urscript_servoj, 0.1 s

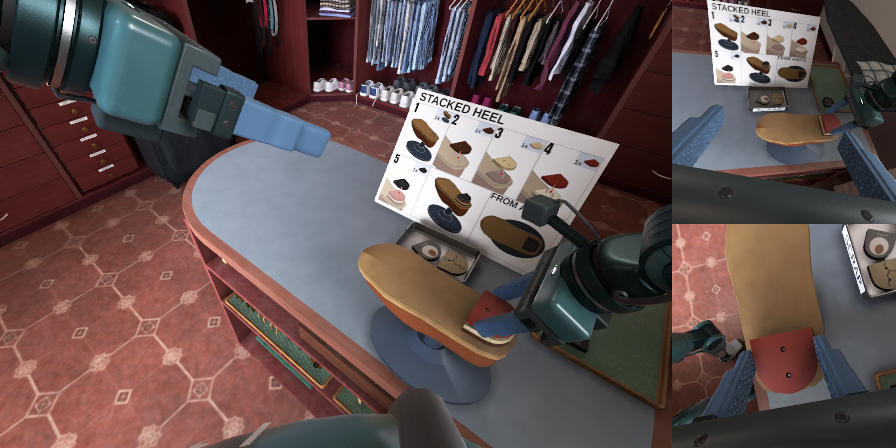R joints 47 53 -48 131 -108 83 3, 382 -133 198, 22 39 -89, 89 -45 2, 57. L joints 75 56 -26 143 -91 86 42, 350 128 455, 62 -56 -56, -66 -75 1, 110. Torso joints 439. Base. Camera 110 19 572, 71 16 -69, 22 -97 0
servoj([0.8179, 0.9244, -0.8339, 2.2891, -1.8805, 1.4488, 0.0437]) # right
rq_move(124) # right
servoj([1.3163, 0.9764, -0.4600, 2.4923, -1.5934, 1.4926, 0.7337]) # left
rq_move(0) # left
set_torso([0.439])
set_base([0.000, 0.000, 0.0000])

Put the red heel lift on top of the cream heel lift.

servoj([0.8063, 0.9257, -0.8400, 2.2867, -1.8927, 1.4382, 0.0392]) # right
rq_move(155) # right
set_base([0.000, 0.000, 0.0001])
